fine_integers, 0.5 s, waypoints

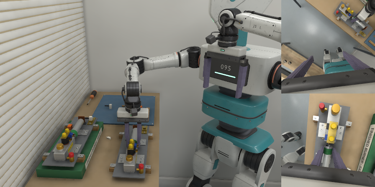R 504 -193 41, 1 0 -100, 72 -69 0, 36. L 292 78 324, 0 0 -100, 0 -100 0, 128. Base. Camera 1098 562 664, -60 -71 -37, -76 65 0
50371,-19292,4115,28906,12262,128,3592,29154,7789,32421,31415,-1,-7,12800,0,0,0

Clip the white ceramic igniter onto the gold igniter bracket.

50324,-19381,4414,28873,12245,18,5092,29084,7786,32387,31415,0,0,12800,-4,-3,-4
